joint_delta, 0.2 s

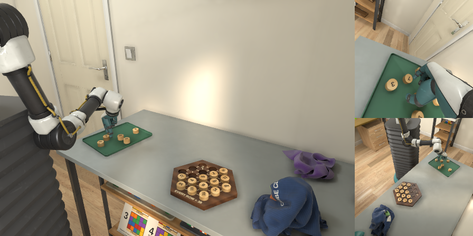R joints 8 4 95 29 -75 -43, 459 -181 833, 0 0 -100, 73 68 0, 29, tips 15 17 124, 15 77 126, 6 44 74, -10 40 66, -21 39 59. Torso joints 448. Base. Camera -492 -715 1359, 90 18 -40, 19 -98 -1

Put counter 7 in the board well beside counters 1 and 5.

R535482454510483438499t500499500i500501500m500500500r500500500l501500499 B500500500
